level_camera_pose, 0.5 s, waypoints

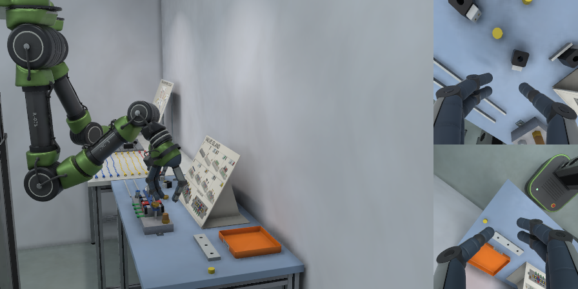R -140 410 1251, 0 100 -1, -88 0 47, 35, tips 0 -27 145, 12 25 147, -12 25 147. L -273 571 2094, 1 100 -1, 84 -1 -54, 41, tips 0 29 145, 12 -29 147, -12 -28 147. Base. Camera 1453, 0 21 98, 100 0 0
R465602563500600499412500547035t500500500i500500500m500500500 L432643773501600499584499446041t500500500i500500500m500500500 B500500500

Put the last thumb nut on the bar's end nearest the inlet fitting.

R465603561500600500412500547035t500500501 L432642772500600500584499446041 B501376500
